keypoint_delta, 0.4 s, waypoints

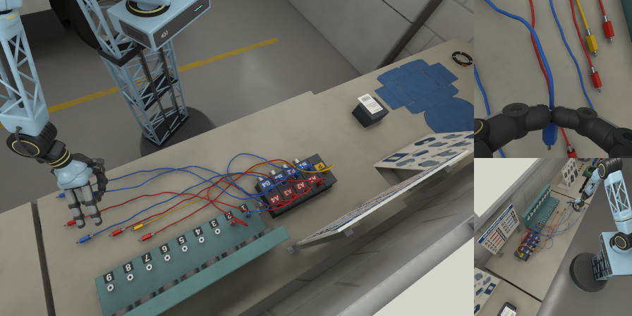R -424 802 249, 27 93 -24, 5 -26 -96, 0, tips 0 -14 158, 30 116 164, 0 9 160, -30 115 165. Base. Camera 907, 6 89 44, 100 -6 0

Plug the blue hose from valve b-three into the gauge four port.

R517487509544476473534475474t500510495i500501500m500485491r500502498 B500500500
